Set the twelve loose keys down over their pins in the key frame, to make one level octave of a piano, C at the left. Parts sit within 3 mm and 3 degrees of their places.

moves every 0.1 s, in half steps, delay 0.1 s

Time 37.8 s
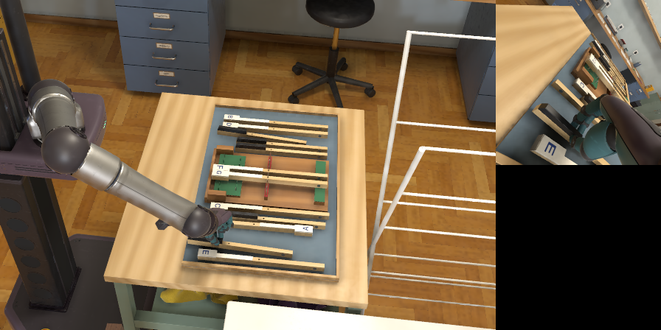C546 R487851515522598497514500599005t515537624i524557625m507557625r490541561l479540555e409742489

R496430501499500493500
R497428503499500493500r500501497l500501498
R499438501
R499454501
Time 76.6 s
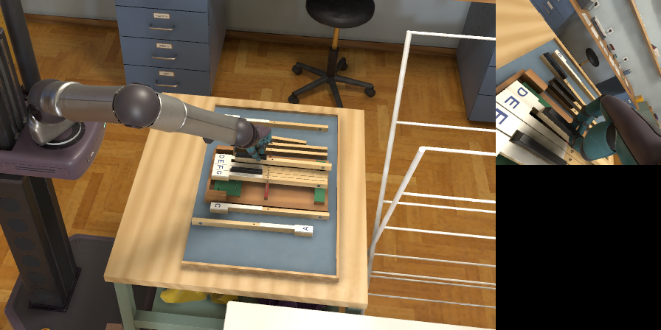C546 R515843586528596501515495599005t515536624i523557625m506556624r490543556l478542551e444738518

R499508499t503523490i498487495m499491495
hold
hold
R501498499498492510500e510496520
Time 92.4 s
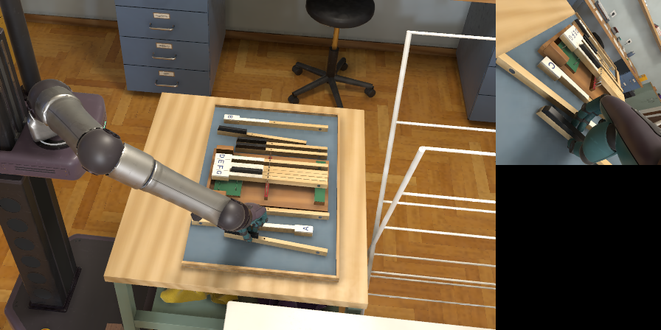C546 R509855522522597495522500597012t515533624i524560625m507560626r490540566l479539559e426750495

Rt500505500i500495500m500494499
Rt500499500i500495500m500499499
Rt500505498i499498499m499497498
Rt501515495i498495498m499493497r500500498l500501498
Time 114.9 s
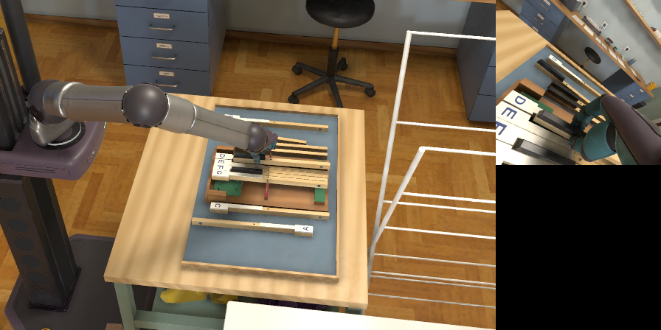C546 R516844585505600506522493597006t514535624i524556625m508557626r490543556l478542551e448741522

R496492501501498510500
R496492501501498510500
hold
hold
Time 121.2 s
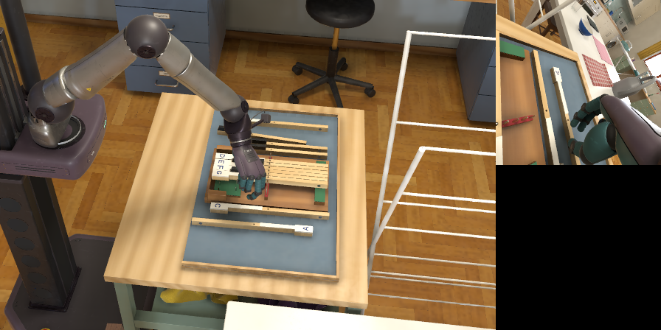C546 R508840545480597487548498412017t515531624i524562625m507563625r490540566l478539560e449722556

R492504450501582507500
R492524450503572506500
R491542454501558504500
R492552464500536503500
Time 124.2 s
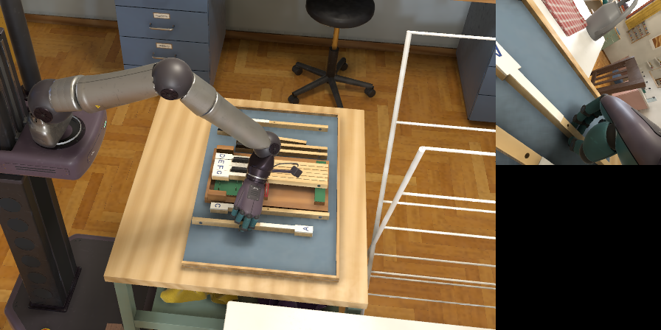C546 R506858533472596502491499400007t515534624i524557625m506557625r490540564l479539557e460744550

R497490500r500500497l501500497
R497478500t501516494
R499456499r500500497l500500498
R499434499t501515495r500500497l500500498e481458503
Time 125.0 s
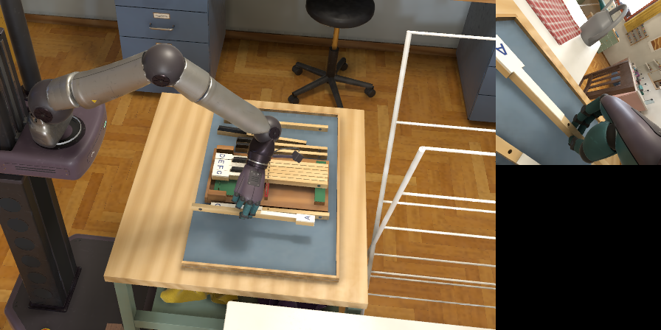C546 R506841533472596501495500400007t515535624i523558625m506557625r490540558l479540552e454732551

R516476526500432500500
R517492530500418500500t500516495r500501499l500501499
R517498533500414500500
R517500533500414500500
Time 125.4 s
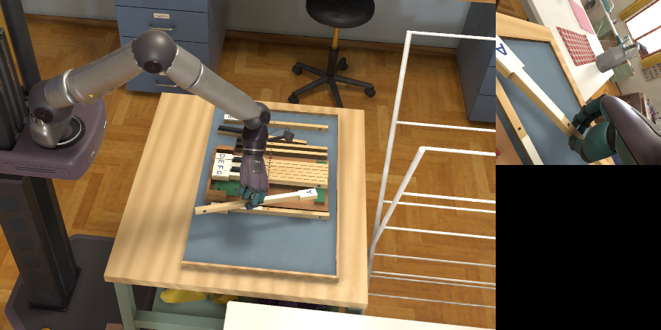C546 R510838538473596489538500408007t515535624i523557625m506557625r490541557l478541551e450725553

R517500533501414499500t501516494r499502499l500501500
R517500530501414499500
R517500530501414499500
R516500529500414500500
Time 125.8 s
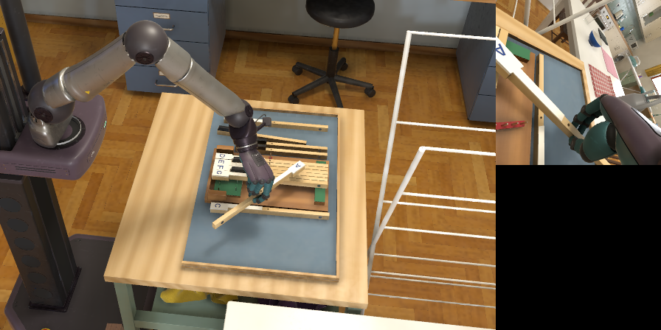C546 R513839543482596477579500439007t515535624i523558625m506557625r490543556l478542551e446719552

R517500530501414499500
R516500529501414499500
R514500528501416499500
R513502529500416500500
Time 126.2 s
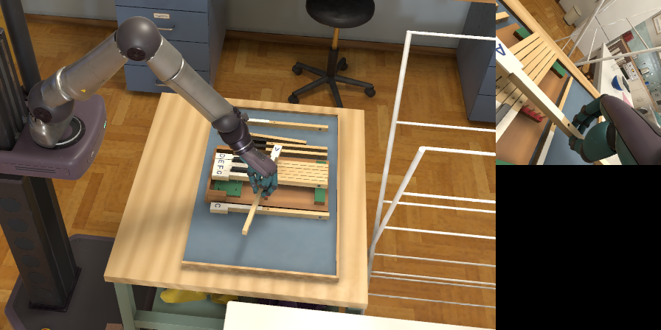C546 R517839548496596471599500487007t515535624i523558625m506557625r490543556l478542551e442716550

R514502528500414500500
R514502528501414499500
R515500525501414499500
R516500523501414499500
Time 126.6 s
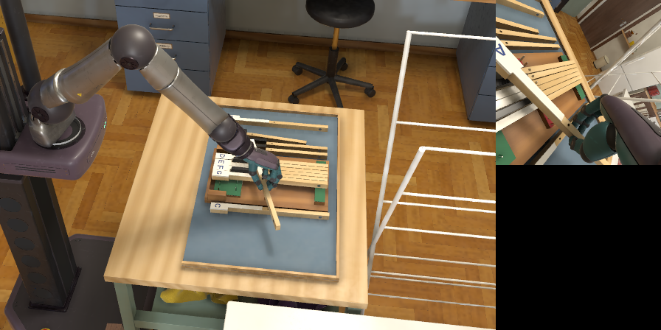C546 R520840554510596473593501537007t515535624i523558625m506557625r490543556l478542551e440718539

R517498522501414499500
R520500522501416499500
R520500522501416499500
R520500522501414499500e515556454
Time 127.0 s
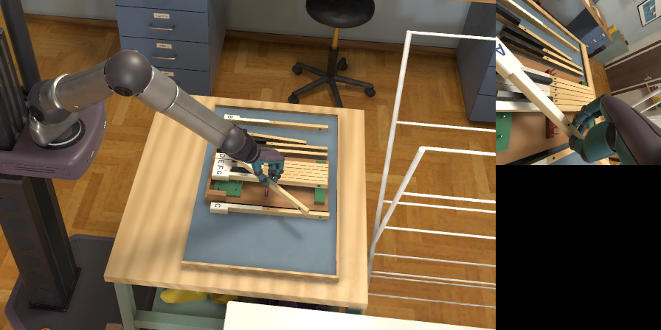C546 R524840558522596481562501578007t515535624i523558625m506557625r490543556l478542551e440725526

R519500521501418499500e523556468
R518500519501424499500e528554483
R514504515501440499500e527548491
R508512512501458499500
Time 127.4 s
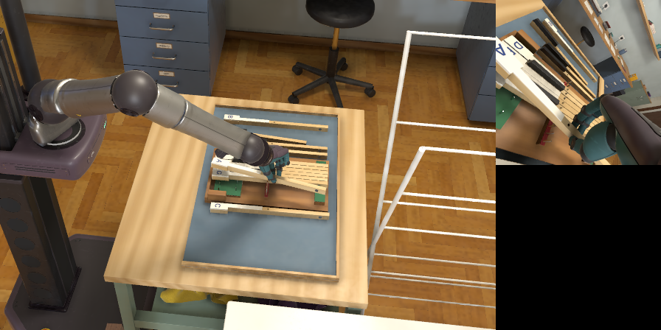C546 R527840562529596494520500598007t515535624i523558625m506557625r490543556l478542551e444734522

R504514507501476499500
R501512504
R500504500500496500500t500515494i499491496
hold
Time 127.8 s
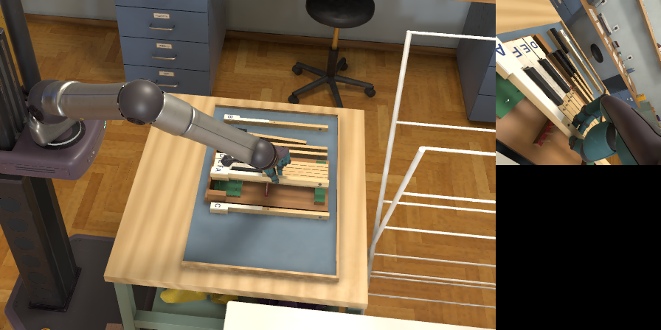C546 R528843564530595497510500600007t515535624i523557625m506557625r490543556l478542551e446738521

hold
hold
R496502501504498496500
R496506501506498492500
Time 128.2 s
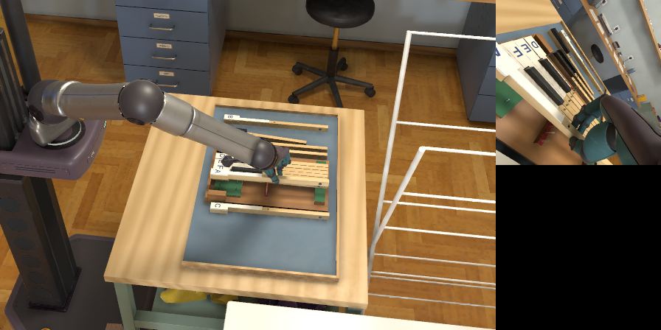C546 R528843564530595498509499600007t514534623i523556624m506557625r490543556l478542551e446738521

R494510500
R497508500
R497510500
R499510501
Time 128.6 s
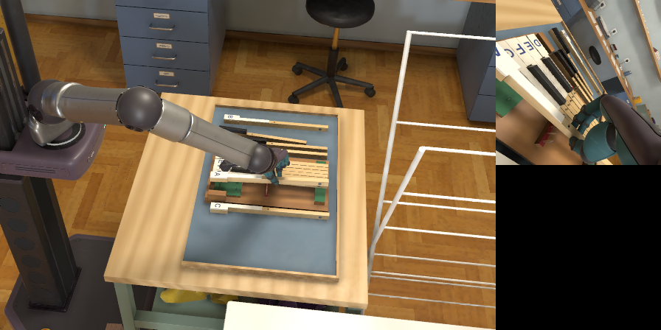C546 R528845564533594500508497600007t514534623i523556624m506557625r490543556l478542551e445741518

R499510501
R497508500500500497500
hold
R497502500
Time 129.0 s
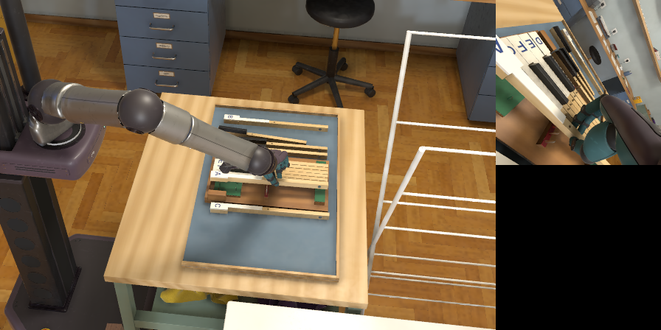C546 R528846564534594500509497600007t514534623i523556624m506557625r490543556l478542551e445742518

hold
hold
R497500500500502497500
R496500498500504494500t502516495i499493498
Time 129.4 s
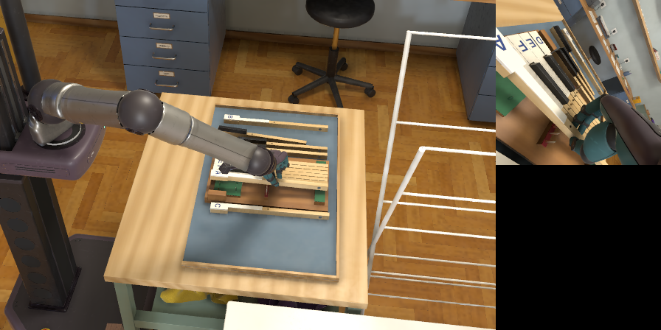C546 R528846564534594500509497600007t514534623i523556624m506557625r490543556l478542551e445742517

R494498500502504490500
R494498500500506489500
R494500500500504489500
R497502500499502490500
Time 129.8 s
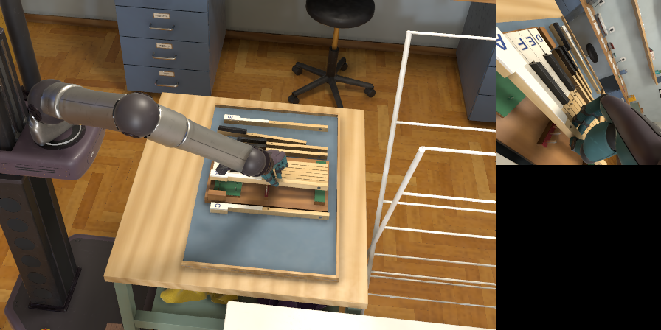C546 R528846564539592499512496599007t513534624i524556625m506557625r490543556l478542551e443742514

R496502498500500492500
R497502500500500492500t503517495m500491496
R497502500
hold
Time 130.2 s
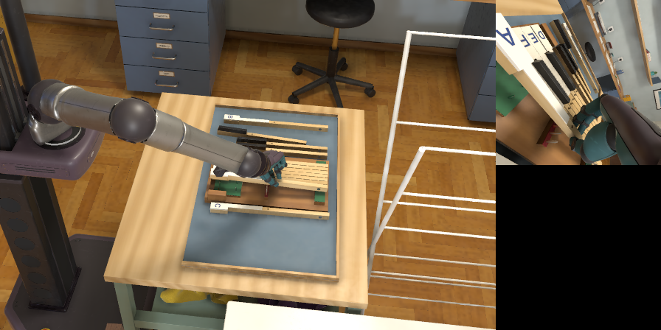C546 R528846564544590499512495599007t513535624i524556625m506558626r490543556l478542551e442744512

R497500500499500499500
hold
Rt504516494i498492497
R497498500500500497500
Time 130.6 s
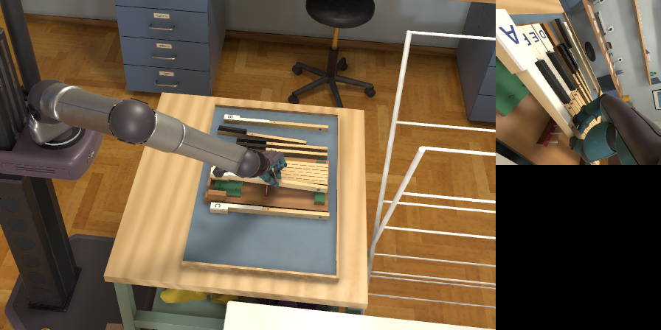C546 R528847564544590499512496599007t514535624i524556625m507558626r490543556l478542551e441744512

R497494500499502490500
R496490501499504482500
R496486501500506476500
R496484498500506476500
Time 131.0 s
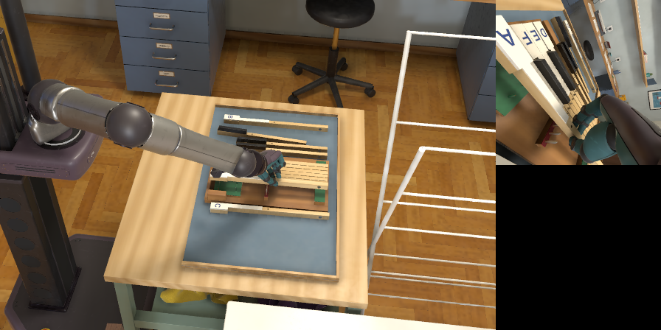C546 R527845564551586498513495599007t514534624i523557625m507557625r490543556l478542551e438746507

R496486498499504482500
R497492500499502487500
hold
R499502501
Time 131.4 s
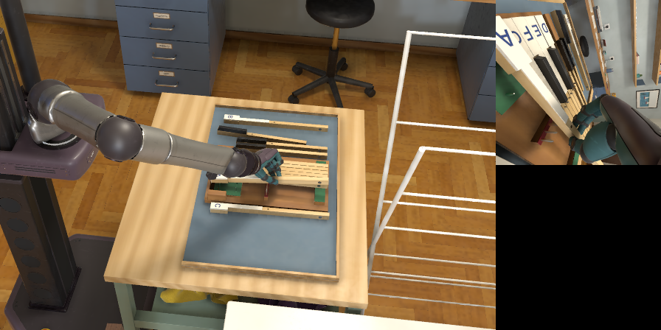C546 R527844563559581497514494599007t514534624i523557625m507557625r490543556l478542551e435749502

R497504500500500497500
R497506500
R497508500
R499508501t504517494
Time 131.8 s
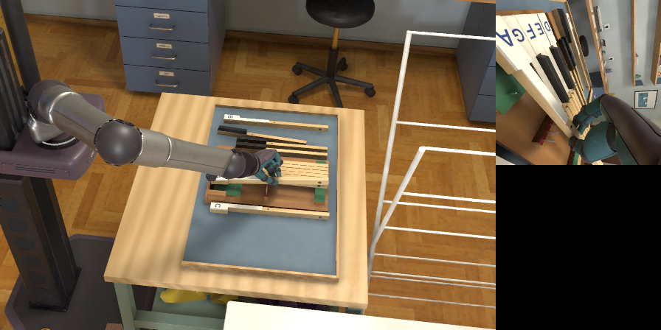C546 R527845563559580497514494599007t514534624i523557625m507557625r490543556l478542551e434751501

R499508501
R499506501
R497504500
hold
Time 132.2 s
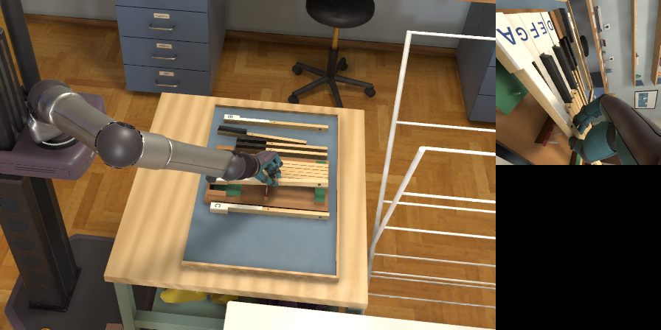C546 R527846564559580497514494599007t515534624i523557625m507557625r490543556l478542551e435752501

R499500499499502499500
hold
hold
hold
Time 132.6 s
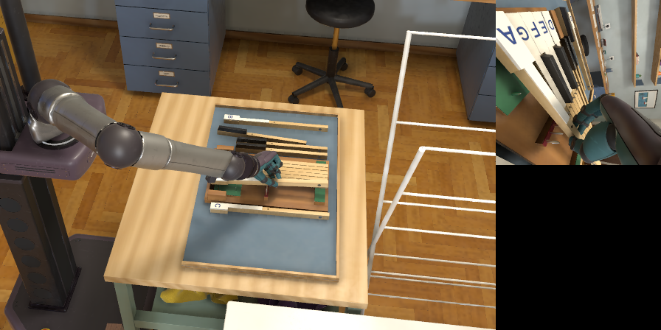C546 R527846564560580496515494599007t515534624i523557625m507557625r490543556l478542551e435752501

R499504501497500506500
R501504501493498510500
R501504501
R500502500496500501500
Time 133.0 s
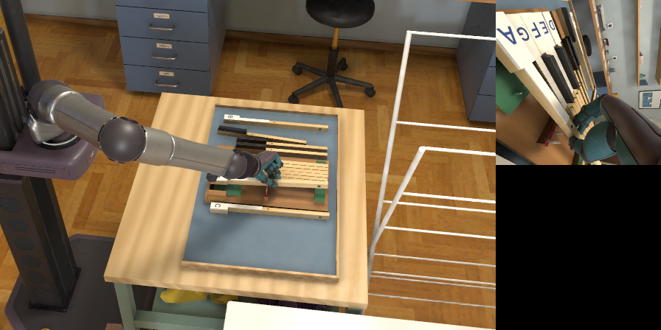C546 R528847564557582494514498599007t515534624i523557625m507557625r490543556l478542551e437749505

R497502500499502496500
R497504500499500493500
hold
hold
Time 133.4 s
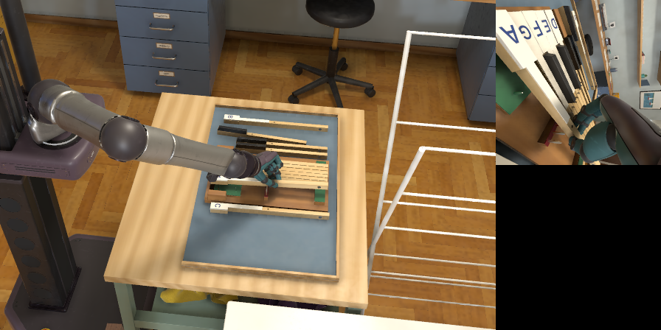C546 R528848564559581493514498599007t515534624i523557625m507557625r490543556l478542551e437750503

hold
Rt503513496i499494498m499493497
Rt501504499i500498499m500498499
Rt500499500i500501500m500501500
Rt500497500i500503500m500503500
Rt500497500i500503500m500503500
hold
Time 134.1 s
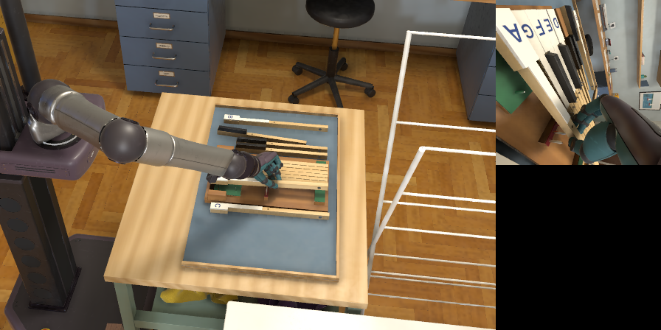C546 R528848564559580493514498599012t515532624i524559625m507560626r490543556l478542551e437751503

Rt500499500i500502500m500502500
Rm500502499r500499502l500500502
R499496501i500502500r500498506l500500503
R499482501
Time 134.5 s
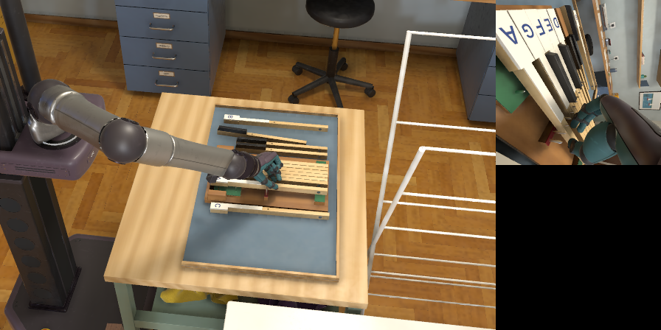C546 R528848564559580493514498599015t515531624i524561625m507562625r490542557l478542552e437750503

R499464499500500503500m500501500
R499452484501498510500r500500502l500500502
R501450466501496521500r500500502l501498503
R504464445501496531500e517434557
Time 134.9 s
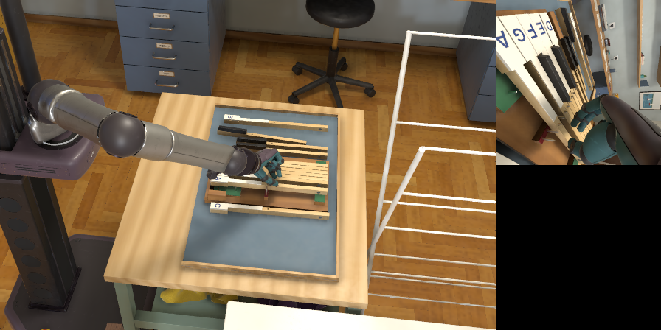C546 R527843562556582494513498599017t515531624i524563625m507563625r490541562l478542555e436742507

R507484434501494540500r500500502l500499502e531460558
R507516428501494540500r500500502l500500502e539500543
R506540432501494534500e543534526
R502554449502496523500
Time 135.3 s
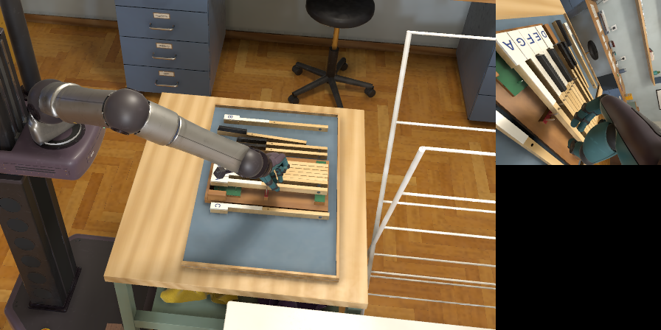C546 R528842551537593496510500600017t515531624i524563625m507563625r490541565l478540558e442740514

R500550470r500499501
R498532486l501499501
hold
hold
